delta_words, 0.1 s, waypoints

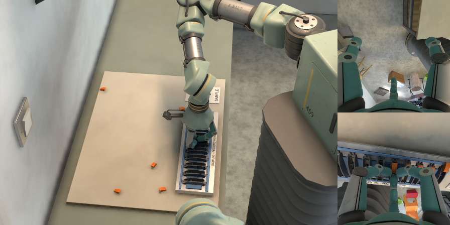R 74 1250 1111, -1 100 1, 46 0 89, 9, tips 0 -14 133, 11 8 133, -9 5 132. L 49 1007 497, 0 100 0, -31 0 95, 142, tips 0 82 147, 71 -41 147, -71 -41 147. Base. Camera 2113, -1 71 70, 100 1 0

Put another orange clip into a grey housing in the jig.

R right 0 open 5t500497500i503502500m497502500 L right 0 B501500500
